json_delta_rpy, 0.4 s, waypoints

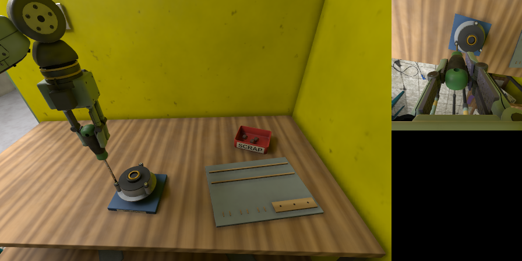R 607 196 250, 0 0 -100, 44 -90 0, 31. Base. Camera 359 -165 511, 75 30 -58, 33 -94 -6

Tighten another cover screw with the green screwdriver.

{"arm": {"position": {"x": 0.6, "y": -1.8, "z": -0.2}, "rotation": {"roll": 0.0, "pitch": 0.0, "yaw": 53.4}, "grip": 0.18}, "base": {"forward": 0.1, "left": 0.3, "turn_left": 0.0}}
